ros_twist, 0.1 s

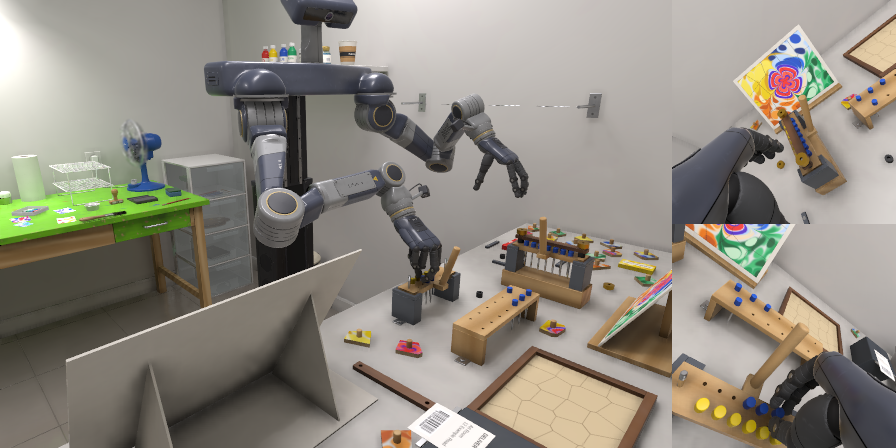R 448 -45 99, 0 0 -100, 99 -15 0, 7, tips 15 35 124, 24 56 125, 6 57 126, -10 43 56, -22 42 51. L 462 270 249, 0 0 -100, -100 0 0, 96, tips 15 12 123, 21 -106 124, 4 -106 125, -13 -107 122, -28 -104 102. Base. Camera 958 -848 509, -67 68 -29, 71 70 -1

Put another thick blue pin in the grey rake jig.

right_twist: {linear: {x: 0.003, y: -0.002, z: 0.130}, angular: {x: 0.00, y: 0.00, z: 0.00}}
right_gripper: {position: 0.014}
right_thumb: {thumb_x: 0.000, thumb_y: 0.000, thumb_z: 0.000}
right_index: {index_x: 0.000, index_y: 0.000, index_z: 0.000}
right_middle: {middle_x: 0.000, middle_y: 0.000, middle_z: 0.000}
right_ring: {ring_x: 0.000, ring_y: 0.000, ring_z: 0.000}
right_little: {little_x: 0.000, little_y: 0.000, little_z: 0.000}
left_twist: {linear: {x: 0.000, y: 0.000, z: 0.000}, angular: {x: 0.00, y: 0.00, z: 0.00}}
left_gripper: {position: 0.096}
left_thumb: {thumb_x: 0.000, thumb_y: 0.000, thumb_z: 0.000}
left_index: {index_x: 0.000, index_y: 0.000, index_z: 0.000}
left_middle: {middle_x: 0.000, middle_y: 0.000, middle_z: 0.000}
left_ring: {ring_x: 0.000, ring_y: 0.000, ring_z: 0.000}
left_little: {little_x: 0.000, little_y: 0.000, little_z: 0.000}
cmd_vel: {linear: {x: 0.000, y: 0.000}, angular: {z: 0.00}}
